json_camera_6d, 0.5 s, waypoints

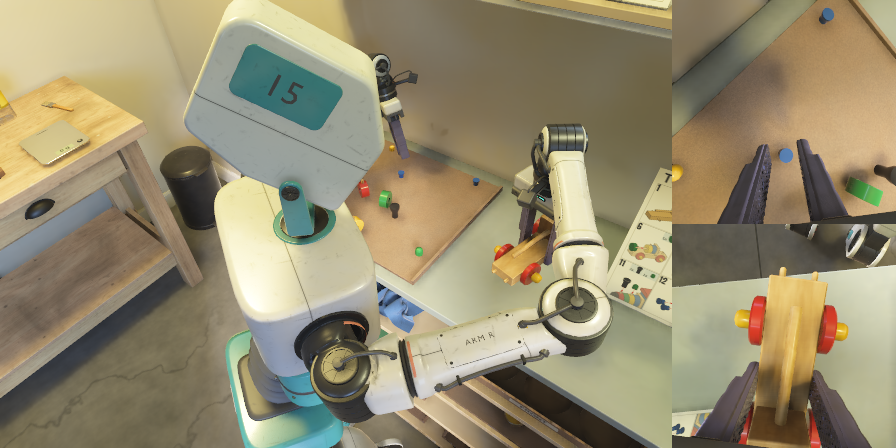R 399 49 999, 13 70 71, -55 -54 63, 52. L 194 -208 1458, 34 83 44, 12 43 -90, 29. Base. Camera 987, -12 -70 -70
{"right": {"position": [0.399, 0.049, 0.999], "rotation": [-0.824, 0.470, -0.316, -0.552, -0.542, 0.633], "gripper": 0.052}, "left": {"position": [0.194, -0.208, 1.458], "rotation": [0.935, -0.352, -0.047, 0.116, 0.429, -0.896], "gripper": 0.029}, "base": [0.000, 0.000, 0.000]}

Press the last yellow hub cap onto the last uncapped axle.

{"right": {"position": [0.399, 0.048, 0.999], "rotation": [-0.824, 0.470, -0.317, -0.552, -0.542, 0.633], "gripper": 0.042}, "left": {"position": [0.169, -0.271, 1.557], "rotation": [0.956, -0.248, -0.157, 0.064, 0.701, -0.711], "gripper": 0.029}, "base": [0.000, 0.000, 0.000]}
